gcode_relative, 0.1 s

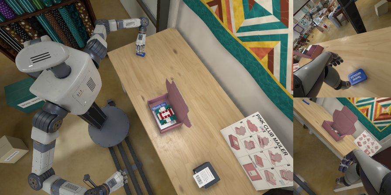R 440 -329 958, 8 15 -98, 46 87 18, 16, tips 9 10 125, 20 40 114, 5 42 112, -11 44 112, -28 57 109. L 144 619 895, 7 -1 -100, -7 100 -1, 68, tips 15 -5 125, 21 -89 125, 4 -88 125, -12 -89 122, -27 -90 109. Base. Camera 592 -228 2021, -18 36 -92, 92 39 -2

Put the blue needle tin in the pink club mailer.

T1 G91 G1 X0.0 Y0.0 Z0.0 A0.0 B0.0 C0.0 S15.7
T2 G91 G1 X-0.1 Y1.3 Z-2.7 A0.0 B0.0 C0.0 S68.5
